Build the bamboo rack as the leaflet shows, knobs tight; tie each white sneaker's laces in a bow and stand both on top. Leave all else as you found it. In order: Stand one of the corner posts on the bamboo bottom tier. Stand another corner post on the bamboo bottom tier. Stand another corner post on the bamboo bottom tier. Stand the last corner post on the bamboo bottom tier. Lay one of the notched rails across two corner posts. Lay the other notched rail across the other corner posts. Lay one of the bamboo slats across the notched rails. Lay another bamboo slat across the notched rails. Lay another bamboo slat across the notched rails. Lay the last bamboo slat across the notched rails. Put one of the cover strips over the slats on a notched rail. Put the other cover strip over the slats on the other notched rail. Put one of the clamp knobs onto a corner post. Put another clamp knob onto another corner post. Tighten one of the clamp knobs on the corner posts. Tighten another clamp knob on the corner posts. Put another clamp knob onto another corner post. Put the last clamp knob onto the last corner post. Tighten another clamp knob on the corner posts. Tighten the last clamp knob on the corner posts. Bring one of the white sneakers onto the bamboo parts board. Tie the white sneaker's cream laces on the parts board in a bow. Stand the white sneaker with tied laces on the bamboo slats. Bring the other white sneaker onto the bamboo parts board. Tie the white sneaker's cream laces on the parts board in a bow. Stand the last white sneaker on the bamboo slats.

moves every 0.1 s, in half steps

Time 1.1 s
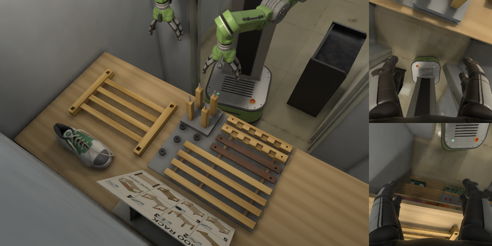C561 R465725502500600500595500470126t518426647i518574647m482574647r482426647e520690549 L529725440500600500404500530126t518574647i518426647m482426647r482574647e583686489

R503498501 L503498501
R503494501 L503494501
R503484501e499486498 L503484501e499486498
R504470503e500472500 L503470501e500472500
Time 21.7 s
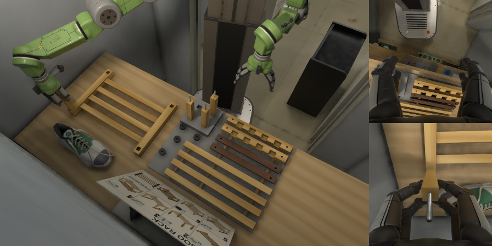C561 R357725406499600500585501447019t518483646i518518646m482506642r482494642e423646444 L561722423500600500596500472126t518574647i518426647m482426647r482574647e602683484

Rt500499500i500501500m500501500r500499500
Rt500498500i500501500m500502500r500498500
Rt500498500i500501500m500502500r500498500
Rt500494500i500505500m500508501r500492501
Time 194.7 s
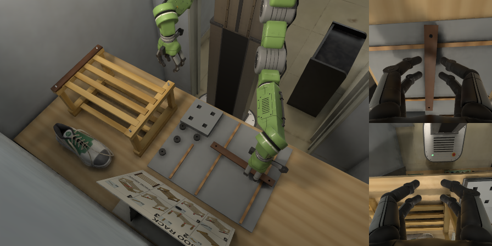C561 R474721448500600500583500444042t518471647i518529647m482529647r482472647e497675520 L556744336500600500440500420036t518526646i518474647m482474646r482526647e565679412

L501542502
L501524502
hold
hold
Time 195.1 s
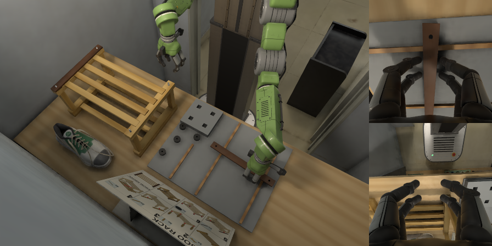C561 R474721448500600500583500444042t518471647i518529647m482529647r482472647e497675520 L556751336500600500440500420036t518526646i518474647m482474646r482526647e565680412

hold
L501498502500502500500
Lt500497500i500503500m500503500r500497500
Lt500495500i500505500m500505500r500495500
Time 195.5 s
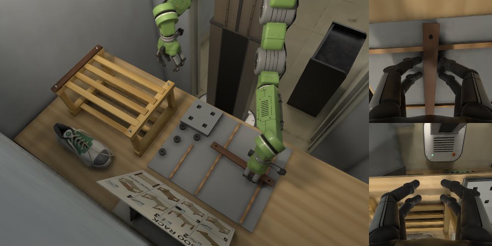C561 R474721448500600500583500444042t518471647i518529647m482529647r482472647e497675520 L556750336500600500439500421033t518524646i518476647m482475646r482525647e565680412

Li500505500r500495500
Lt500495500i500505500m500505500r500495500
Lt500498499i500503499m500503499r500497499
Lt500490497i500515495m500514495r500486495
Lt500482493i500526488m500525489r500475489
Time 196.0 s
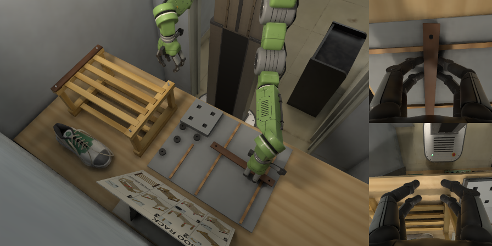C561 R474721448500600500583500444042t518471647i518529647m482529647r482472647e497675520 L556750336500600500439500420024t518520646i518480646m482480646r482521646e565680412

Lt500479491i500531485m500530486r500470486
L500496500
L501478502i500528486m500527487r500472487
L499454503t500481492i500528487m500526488r500473488
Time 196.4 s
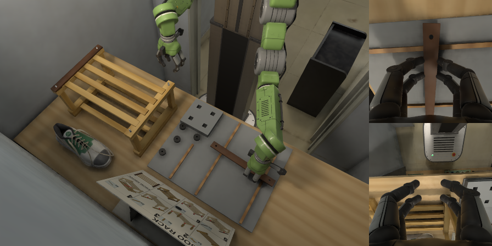C561 R474721448500600500583500444042t518471647i518529647m482529647r482472647e497675520 L556749336500600500439500420022t518519646i518481646m482481645r482519646e565680412

L498436501t500482492i500527487
L496426500
L490412498
L483400498
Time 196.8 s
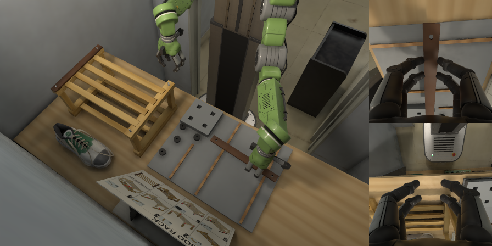C561 R474721448500600500583500444042t518471647i518529647m482529647r482472647e497675520 L556736336500600499439500421022t518519646i518481646m482481646r482519646e565676412

L479396495
L475394495502498499500
L468396494502494499500
L461404493501488502500
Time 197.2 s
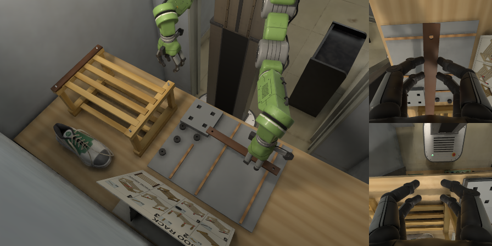C561 R474721448500600500583500444042t518471647i518529647m482529647r482472647e497675520 L551714335500600499440500420022t518519646i518481646m482481646r482519646e563668408

Re500502500 L450428499501478502500e485456481
L443456507503468501500e484468490
L443478516502462499500e486486498
L446490521500462500500e487500505
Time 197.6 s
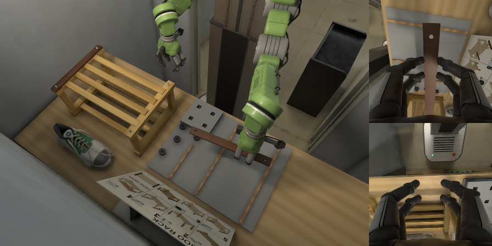C561 R474721448500600500583500444042t518471647i518529647m482529647r482472647e497675520 L539701336500600500459500409022t518519646i518481646m482481645r482519646e560661406

L446496526500462500500e488500508
L446498526501462502500e488498508
L447496528501464502500e488500508
L447496528499464503500e488500508
